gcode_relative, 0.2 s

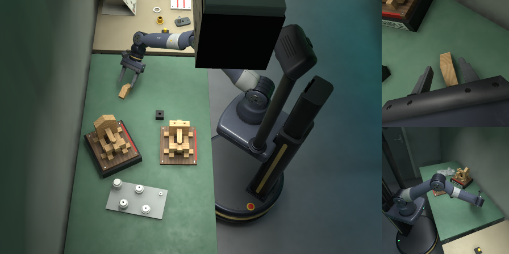R 636 274 68, -10 70 -71, 99 14 0, 56. Base. Camera -203 1100 1620, 24 -45 -86, -81 -58 8

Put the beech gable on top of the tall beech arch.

G91 G1 X-0.6 Y6.3 Z-16.1
